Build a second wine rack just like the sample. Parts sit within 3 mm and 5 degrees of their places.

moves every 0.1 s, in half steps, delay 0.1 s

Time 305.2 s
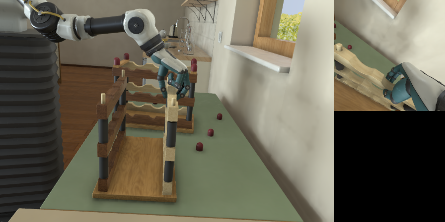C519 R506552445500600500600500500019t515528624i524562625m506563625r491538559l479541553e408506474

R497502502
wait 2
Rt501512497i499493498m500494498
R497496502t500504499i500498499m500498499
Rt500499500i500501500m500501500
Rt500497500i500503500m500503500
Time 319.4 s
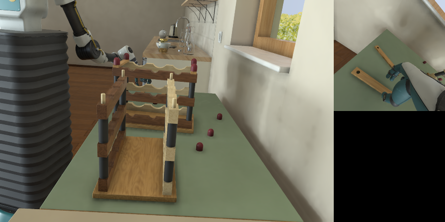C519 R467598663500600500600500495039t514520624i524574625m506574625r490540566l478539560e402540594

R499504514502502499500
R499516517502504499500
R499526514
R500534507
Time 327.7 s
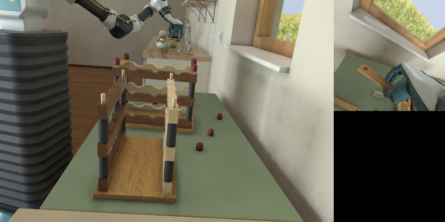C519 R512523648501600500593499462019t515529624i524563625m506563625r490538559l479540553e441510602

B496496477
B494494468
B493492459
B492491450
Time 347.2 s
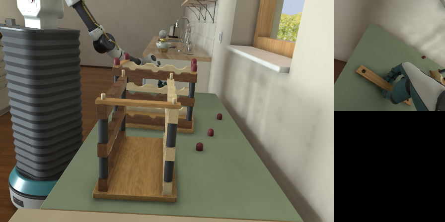C519 R502609668500600500593500464021t515526625i524562626m506562626r490540566l479540559e413535637

Rt502520494m499493497l500500497
Ri498489497m499492497r500500497
Rr500500497l501500498
Rr500500497l501501498
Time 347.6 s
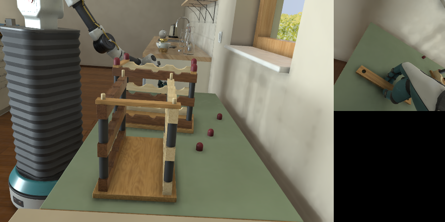C519 R502609668500600500593500464019t515528624i524562626m506563625r490540562l479540556e413535637

Rr500500497l500501498
hold
Rr500497499l500500498
Ri499493498
hold
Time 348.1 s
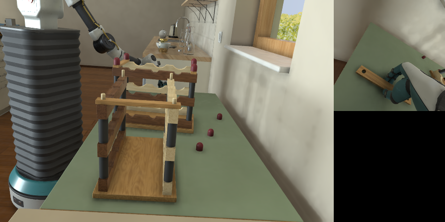C519 R502609668500600500593500464019t515528624i524561626m506562625r490540559l479541554e413535637

hold
hold
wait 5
R500474500
R504448500
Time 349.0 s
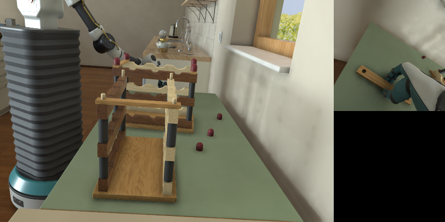C519 R502609668500600500593501464019t515528624i524562626m506563625r491537559l479540553e413535637

R522416501498504501500
R535398500498508501500
R548384499497512499500
R552382497497514499500
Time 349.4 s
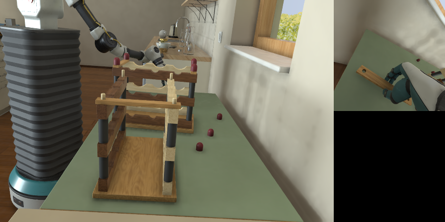C519 R507594668499600500592501461019t515529624i524562627m506563625r491537559l479540553e416533633

R553380494498514501500
R550380491498514501500
R548382488498514501500
R545380485500514500500
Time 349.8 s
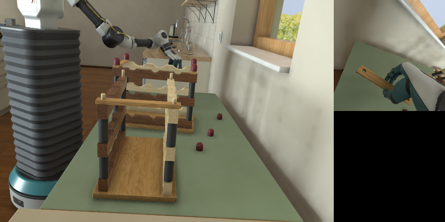C519 R517571667499600499588500452019t515529624i524562627m506563625r491537559l479540553e425525635

R543378482500514500500
R540378481499514498500
R536378479500514500500
R531380477502514499500
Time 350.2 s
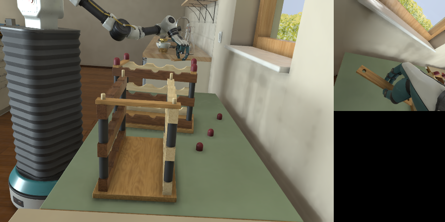C519 R526549664499600499583500444019t515529624i524562627m506563625r491537559l479540553e434515638

R528386476502512499500
R522402478501510497500
R515420482501508497500
R508440486502506499500
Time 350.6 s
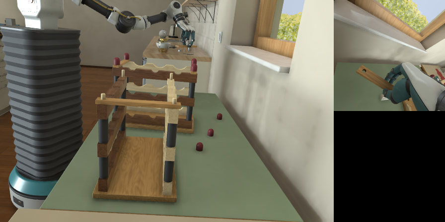C519 R532529659500600500578500438019t515529624i524562627m506563625r491537559l479540553e440505642

R504464491
R500482496500502500500
hold
hold
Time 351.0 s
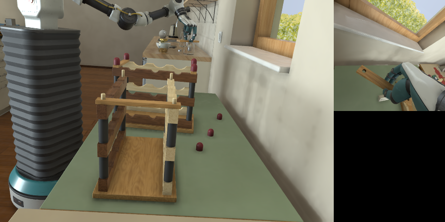C519 R533523658500600500577500436019t515529624i524562627m506563625r491537559l479540553e442500643

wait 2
R495496499
R493496497
R493496497
hold
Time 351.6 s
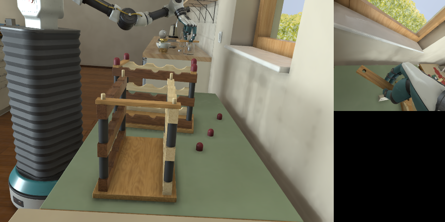C519 R533523658500600500577500436019t515529624i524562627m506563625r491537559l479540553e442500643

hold
hold
B500499494
B499497484
B498495472
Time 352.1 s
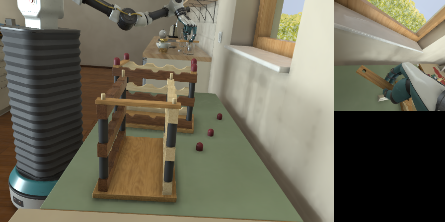C519 R533523656500600500576500435019t515529624i524562627m506563625r491537559l479540553e442501642

B498493460
B498491450
B497490441
B496488434
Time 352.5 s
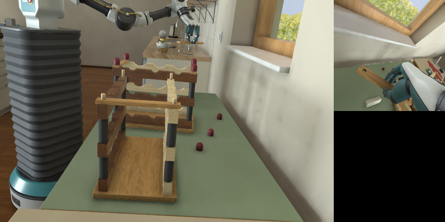C519 R534523627500600500567500426019t515529624i524562627m506563625r491537559l479540553e443501627

B495487428
B495487424
B495487420
B495486420
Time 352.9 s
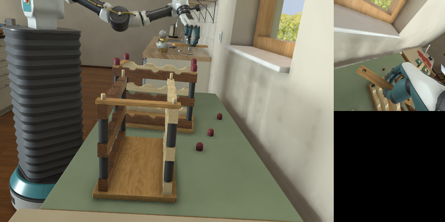C519 R529523579500600500550500413019t515529624i524562627m506563625r491537559l479540553e440501600

B495486421
B496487425
R497496502 B496488430
B496489436
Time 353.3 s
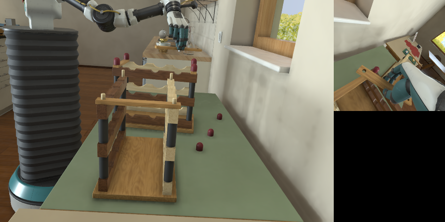C519 R511523529500600500529501404019t515529624i524562627m506563625r491537559l479540553e429501570

B497490444
B498492453
B498494463
B498495475
